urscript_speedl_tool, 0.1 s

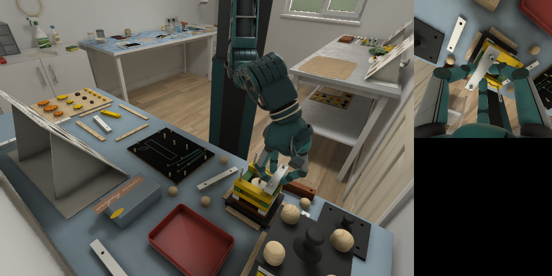R 177 370 371, 0 100 0, -80 0 60, 26, tips 0 -23 152, 18 10 151, -17 10 151. Base. Camera 501, 2 58 81, 100 -3 0

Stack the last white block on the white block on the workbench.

speedl(in_tool([0.017, -0.036, -0.119, 0.00, 0.00, 0.00]), a=5)
rq_move(236)
set_thumb([0.000, 0.000, 0.000])
set_index([0.000, 0.000, 0.000])
set_middle([0.000, 0.000, 0.000])
set_base([0.000, 0.000, 0.00])
